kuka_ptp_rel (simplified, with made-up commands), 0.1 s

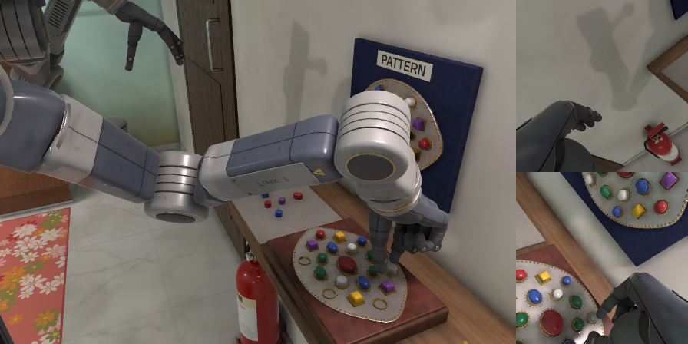R joints -21 51 61 93 -16 -100 -62, 533 -289 62, -7 -3 -100, 94 34 -7, 8, tips 15 30 124, 16 64 126, 6 44 73, -10 40 66, -22 39 60. L joints -89 -66 137 129 80 -107 21, 334 341 232, 0 0 -100, -100 0 0, 96, tips 15 12 123, 21 -106 124, 4 -106 125, -13 -107 122, -28 -104 102. Torso joints 569. Base. Camera 227 -611 424, 31 83 -47, 93 -37 -4

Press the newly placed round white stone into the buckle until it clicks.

R: PTP_REL {A1 -0.08, A2 -0.29, A3 0.17, A4 0.07, A5 0.22, A6 0.16, A7 -0.07}
R: GRIP(8.4)
R: SET_middle({middle_x -0.3, middle_y -0.1, middle_z 1.1})
